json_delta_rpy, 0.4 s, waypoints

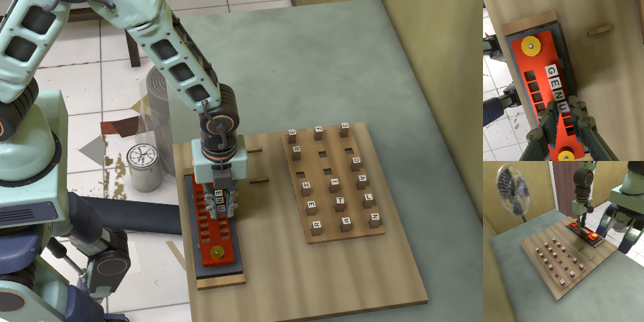R 390 -77 82, -1 0 -100, 100 -1 -1, 19. Base. Camera 324 -823 1162, 9 62 -78, 99 -15 0

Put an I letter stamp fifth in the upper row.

{"arm": {"position": {"x": 5.4, "y": 1.4, "z": 24.3}}, "base": {"forward": -0.1, "left": 0.0, "turn_left": 0.0}}
